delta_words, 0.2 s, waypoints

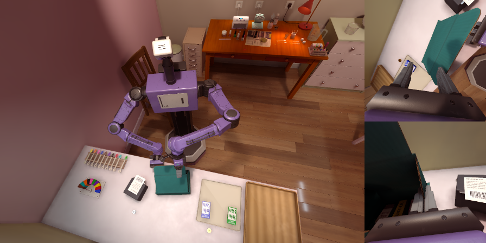R -287 1141 249, 4 13 -99, -100 0 -4, 6. L -120 973 252, -7 89 -44, -21 42 88, 60. Base. Camera 2028, -8 85 52, 100 10 0

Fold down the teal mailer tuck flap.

R right 0 tipaway 0 L left 38 down 8 near 9 tipaway 5 cw 6 tipright 7 B500500500
